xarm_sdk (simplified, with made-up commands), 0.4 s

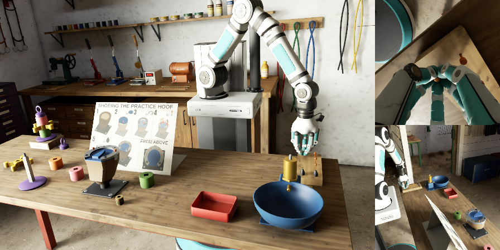R 267 434 50, 0 0 -100, 100 -3 0, 4, tips 0 -9 147, 9 -3 147, 6 8 147, -6 9 147, -10 -3 147. Base. Camera 1463 436 596, -87 -37 -33, -36 93 -9
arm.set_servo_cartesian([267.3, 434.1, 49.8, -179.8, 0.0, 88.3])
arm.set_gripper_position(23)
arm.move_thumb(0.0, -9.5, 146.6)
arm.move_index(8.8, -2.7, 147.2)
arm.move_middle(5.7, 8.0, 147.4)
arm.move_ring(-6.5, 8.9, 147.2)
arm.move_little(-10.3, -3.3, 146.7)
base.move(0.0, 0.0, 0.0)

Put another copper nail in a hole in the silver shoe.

arm.set_servo_cartesian([267.9, 433.7, 65.7, -179.8, 0.0, 88.3])
arm.set_gripper_position(0)
arm.move_thumb(0.0, -1.5, 142.0)
arm.move_index(-2.3, 1.3, 139.5)
arm.move_middle(-2.9, -2.6, 139.4)
arm.move_ring(1.0, -1.6, 140.1)
arm.move_little(0.8, 0.6, 139.9)
base.move(-0.1, 0.2, 0.0)
